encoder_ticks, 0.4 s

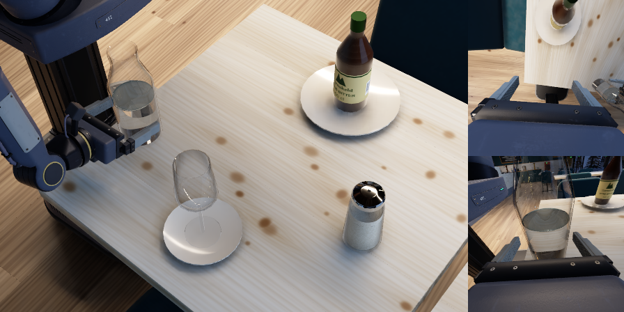R joints 42 59 -3 97 40 74 16, 359 -222 813, 1 97 -26, 100 0 0, 109. L joints -18 30 -2 84 -19 72 24, 496 132 1047, 0 0 -100, 0 -100 0, 110. Torso joints 524. Camera 1107 -783 1783, -42 47 -78, 79 61 -6
2531,2716,2017,3157,2502,2889,2226,109,1841,2393,2027,3009,1829,2869,2316,110,524

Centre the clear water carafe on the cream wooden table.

2517,2718,2030,3187,2520,2853,2219,109,1841,2393,2027,3009,1829,2869,2316,110,524
